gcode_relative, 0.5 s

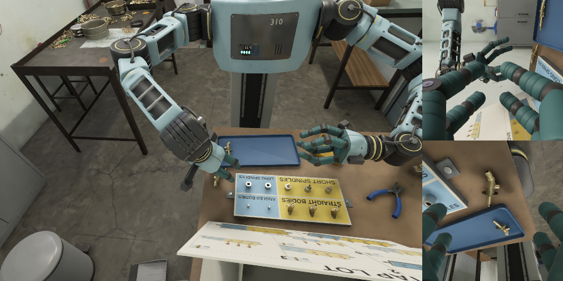R 490 -120 78, -39 17 -91, -41 -91 0, 92, tips 18 -54 131, 19 54 131, -19 54 131, -19 -55 132. L 450 104 125, -1 -100 0, 0 0 -100, 14, tips 19 15 131, 19 -15 131, -19 -16 131, -19 16 131. Base. Camera 845 -66 567, -67 -11 -74, -10 99 -6

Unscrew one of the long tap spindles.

T1 G91 G1 X-0.1 Y1.1 Z-9.8 A0.3 B1.4 C-1.6 S44.7
T1 M100 (thumb) 0.1 24.0 -18.9
T1 M100 (index) 0.0 -23.7 -18.1
T1 M100 (middle) 0.0 -24.0 -18.2
T1 M100 (ring) 0.0 22.1 -16.1
T2 G91 G1 X0.0 Y0.0 Z0.0 A0.0 B0.0 C0.0 S14.8
